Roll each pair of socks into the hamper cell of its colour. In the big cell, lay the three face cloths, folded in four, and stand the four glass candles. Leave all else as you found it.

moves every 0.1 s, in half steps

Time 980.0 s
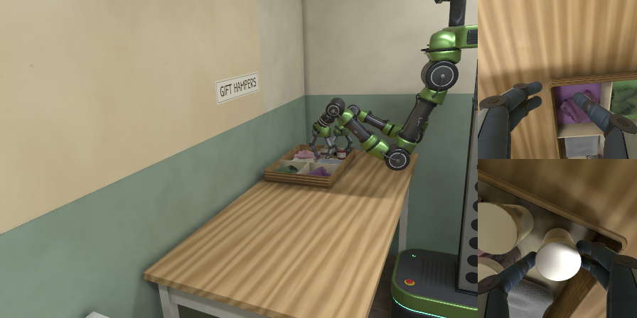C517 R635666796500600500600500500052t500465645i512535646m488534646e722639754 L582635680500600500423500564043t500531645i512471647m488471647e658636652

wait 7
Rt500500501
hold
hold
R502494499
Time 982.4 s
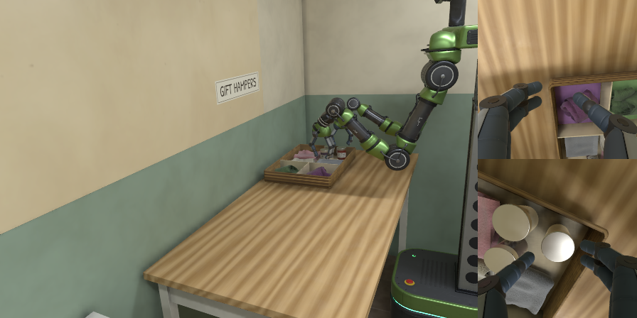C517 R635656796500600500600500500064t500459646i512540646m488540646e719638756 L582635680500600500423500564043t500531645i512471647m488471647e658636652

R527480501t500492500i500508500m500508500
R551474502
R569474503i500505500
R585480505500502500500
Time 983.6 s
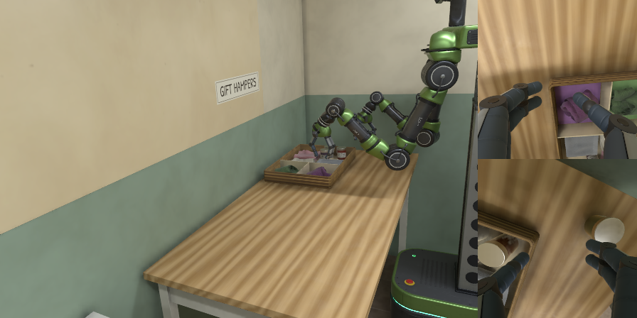C517 R671651799500600500600500496079t500451646i512548646m488547646e739643747 L582635680500600500423500564043t500531645i512471647m488471647e658636652

R595512507500502500500
R595516507
R591518506500502500500
R580516505
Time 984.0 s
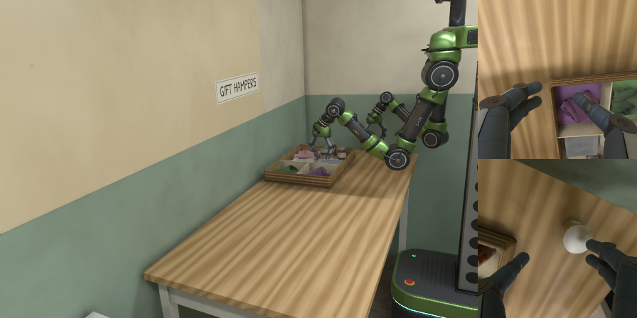C517 R686653800499600500600501495079t500451646i512548646m488547646e746643739 L582635680500600500423500564043t500531645i512471647m488471647e658636652

R563512503
R540506501
hold
hold
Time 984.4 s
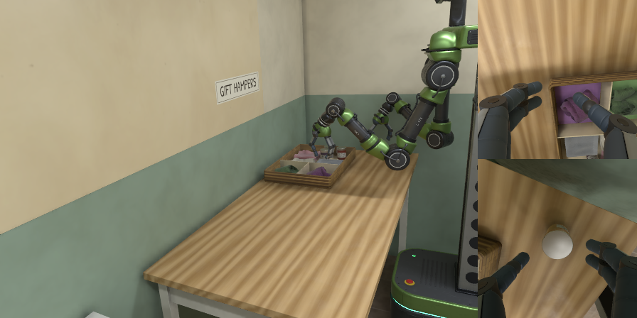C517 R693654800500600500600500495079t500451646i512548646m488547646e748643735 L582635680500600500423500564043t500531645i512471647m488471647e658636652

R504500499
hold
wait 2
R502508499
R502516499
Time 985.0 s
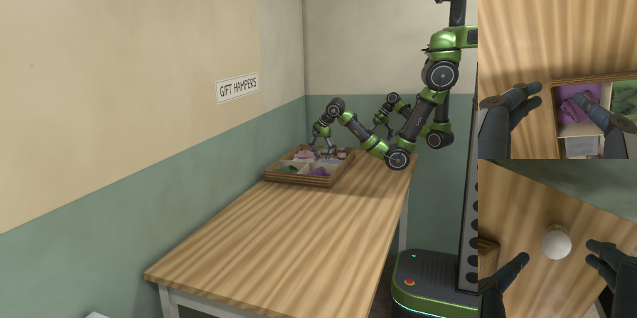C517 R694655800500600500600500495079t500451646i512548646m488547646e749643735 L582635680500600500423500564043t500531645i512471647m488471647e658636652

R501530498
R501540498
R501548498
R502548499
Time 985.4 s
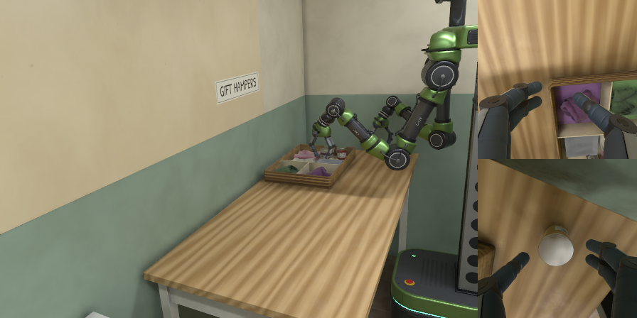C517 R694661800500600500600500495079t500451646i512548646m488547646e750643732 L582635680500600500423500564043t500531645i512471647m488471647e658636652

R502542499
R502534499
hold
hold
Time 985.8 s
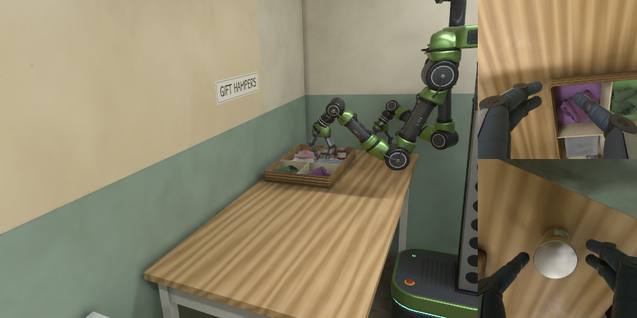C517 R694667800500600500600500495079t500451646i512548646m488547646e752643730 L582635680500600500423500564043t500531645i512471647m488471647e658636652

R501504498
hold
hold
hold
Rt500504500i500496500m500495500
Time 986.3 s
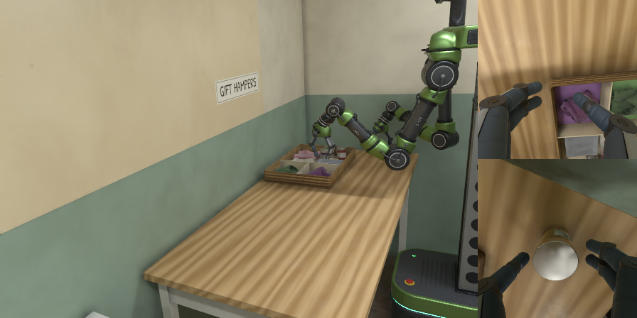C517 R694667800500600500600500495079t500451646i512548646m488547646e752643729 L582635680500600500423500564043t500531645i512471647m488471647e658636652

Rt500511500i500488500m500487500
Rt500512500i500488500
Rt500512500i500488500m500488500
Rt500512500i500488500m500488500
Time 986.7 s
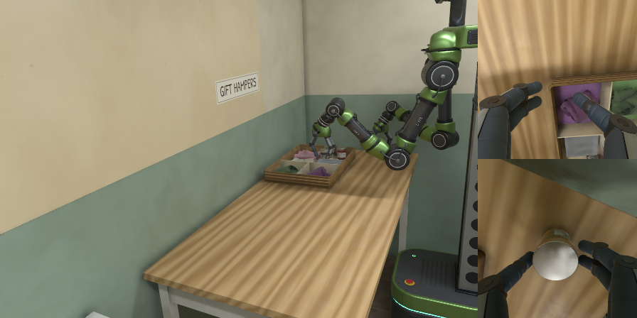C517 R694667800500600500600500495055t500463646i512536647m488535646e752643729 L582635680500600500423500564043t500531645i512471647m488471647e658636652

Rt500505500i500488500m500488500
Rt500502499i500499500m500500499
Rt500510497i500495498m500496498
Rt500520494i500490497m500490497
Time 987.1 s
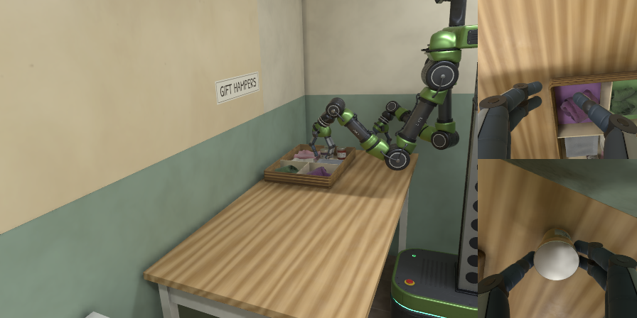C517 R694667800500600500600500495048t500466645i512531647m488531646e752643729 L582635680500600500423500564043t500531645i512471647m488471647e658636652

Rt500522493i500485496m500485496
Rt500520494
Rt500521494i500482495m500482496
Ri500482496
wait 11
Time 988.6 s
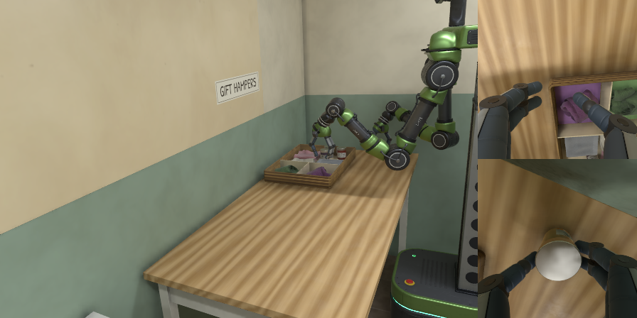C517 R694667800500600500600500495045t500469644i512532646m488531646e752643729 L582635680500600500423500564043t500531645i512471647m488471647e658636652

R500484500
R498468501
R491448496
R483434492
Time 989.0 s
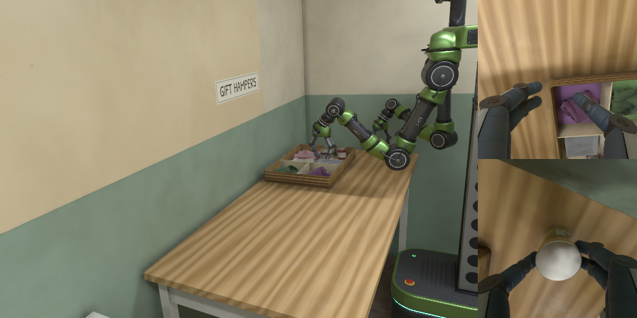C517 R693662800500600500600500495045t500469644i512532646m488531646e751643731 L582635680500600500423500564043t500531645i512471647m488471647e658636652

R469426486
R457428481
R446432478500498500500
R441438475t500520495i500482495
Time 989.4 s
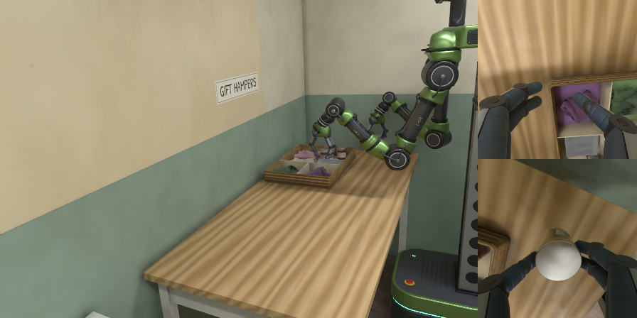C517 R686651797500600500600500495045t500469644i512532646m488531646e747643737 L582635680500600500423500564043t500531645i512471647m488471647e658636652

R434446473
R430454472500498500500
R425464471
R423472470
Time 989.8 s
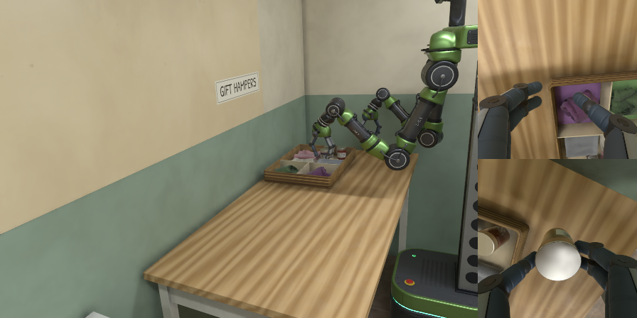C517 R674645793501600500600499496045t500468644i512531646m488530646e741643744 L582635680500600500423500564043t500531645i512471647m488471647e658636652

R421478470
R419482471499498502500
R419482471
R419484469
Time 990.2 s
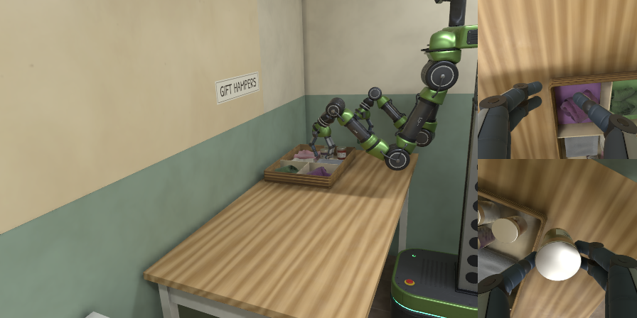C517 R661642788500600500600500497045t500468645i512531646m488530646e733642749 L582635680500600500423500564043t500531645i512471647m488471647e658636652

R419486471500498500500
R418488473
R416492476500496500500
R416496476501496502500
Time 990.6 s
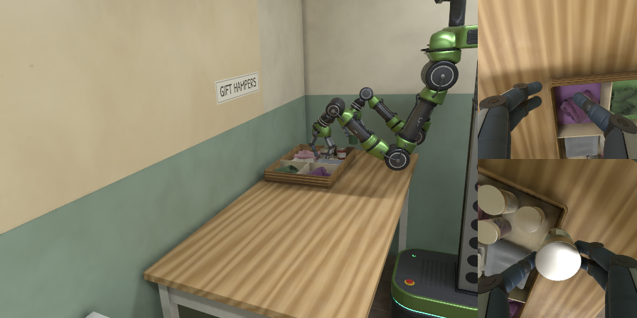C517 R648641784501600500600499498045t500468645i512531646m488530646e724640752 L582635680500600500423500564043t500531645i512471647m488471647e658636652

R415498478501496502500
R415502480501496502500
R418512483501496502500
R425524486
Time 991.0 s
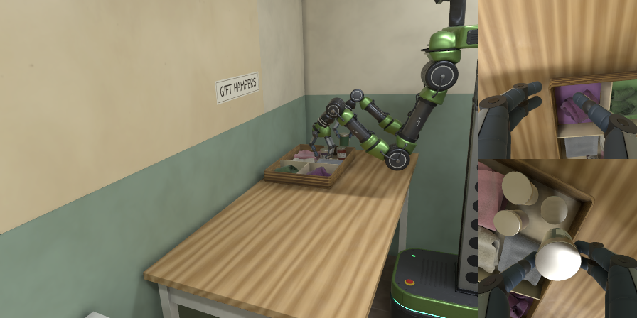C517 R634642782500600500600500501045t500468645i512531646m488530646e716637753 L582635680500600500423500564043t500531645i512471647m488471647e658636652

R442544491
R460558497
R479562500
R492554500
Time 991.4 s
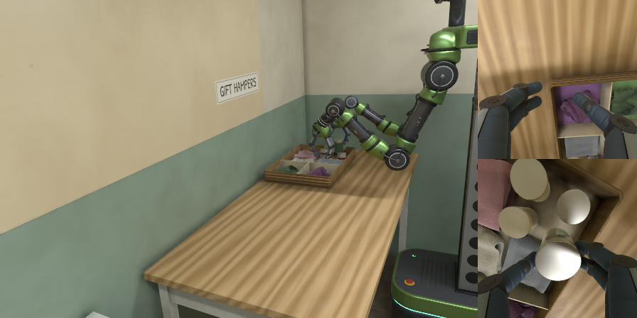C517 R627651781500600500600500501045t500468645i512531646m488530646e714637752 L582635680500600500423500564043t500531645i512471647m488471647e659636652

R498534501
hold
R502504499
hold
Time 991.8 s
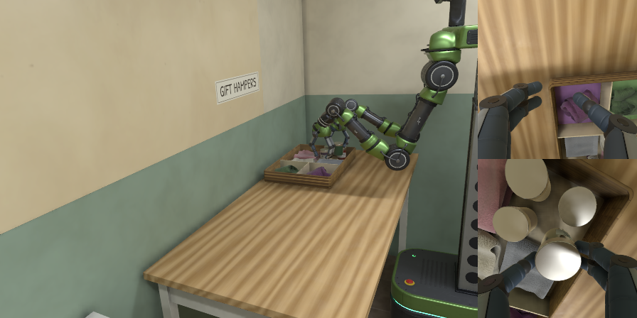C517 R627655781500600500600500501045t500468645i512531646m488530646e716638752 L582635680500600500423500564043t500531645i512471647m488471647e659636652

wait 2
R504500499
R504506501
R504514501
R504520501
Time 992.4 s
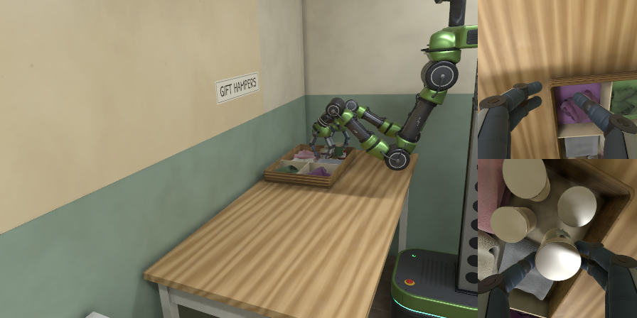C517 R627656781500600500600500501045t500468645i512531646m488530646e717638751 L582635680500600500423500564043t500531645i512471647m488471647e658636652

R502524499
R502526499
R502528499
R502526499
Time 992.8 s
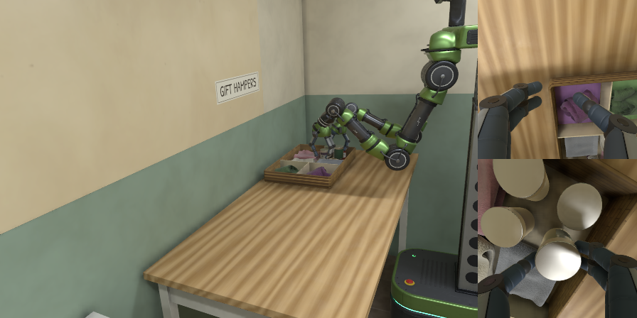C517 R627660781500600500600500501045t500468645i512531646m488530646e718638751 L582635680500600500423500564043t500531645i512471647m488471647e658636652

R502524499
R502520499
R502516499
R502512499
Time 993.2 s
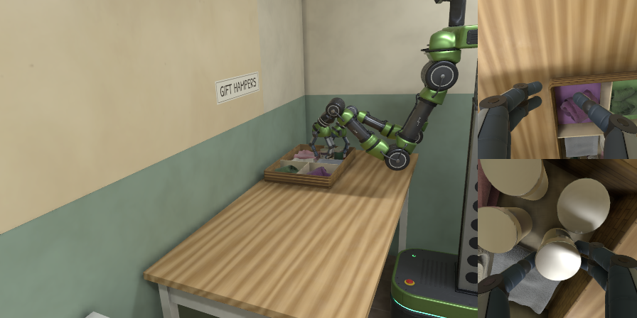C517 R627664781500600500600500501045t500468645i512531646m488530646e720639750 L582635680500600500423500564043t500531645i512471647m488471647e658636652

R502508499
R502506499
hold
hold
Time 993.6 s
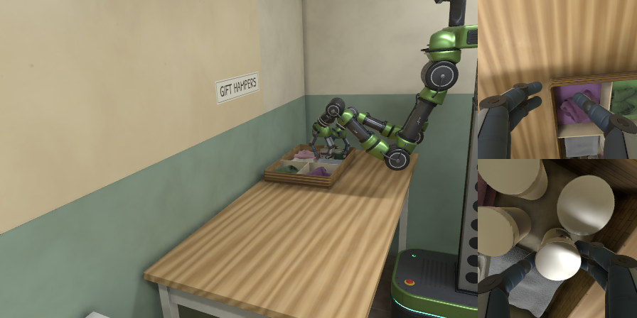C517 R627666781500600500600500501045t500468645i512531646m488530646e720639750 L582635680500600500423500564043t500531645i512471647m488471647e658636652

R502500499
hold
R502498499
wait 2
R502500499t500510498i500491498m500491498
Rt500501500i500499500m500499500
Rt500499500i500502500m500502500
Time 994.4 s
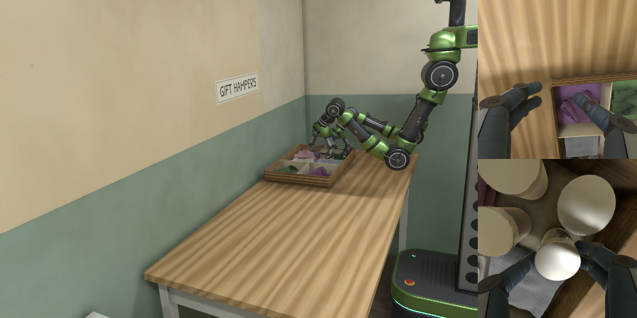C517 R627666781500600500600500501047t500467645i512531646m488531646e720639750 L582635680500600500423500564043t500531645i512471647m488471647e658636652

Rt500498500i500503500m500503500
Rt500497500i500504500m500504500
Rt500494500i500507500m500507500
Rt500494500m500507500
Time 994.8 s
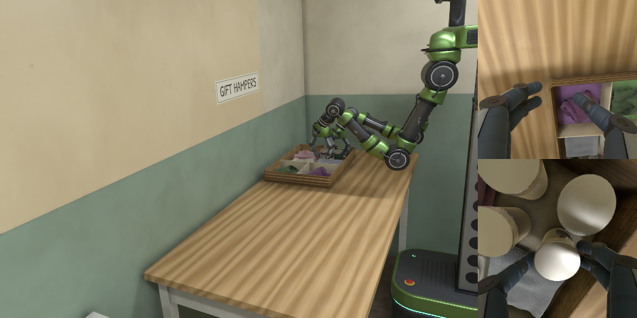C517 R627666781500600500600500501055t500463645i512536646m488535646e720639750 L582635680500600500423500564043t500531645i512471647m488471647e658636652

hold
R502498499
hold
hold
Rt500500501
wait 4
R502496499
R502492499
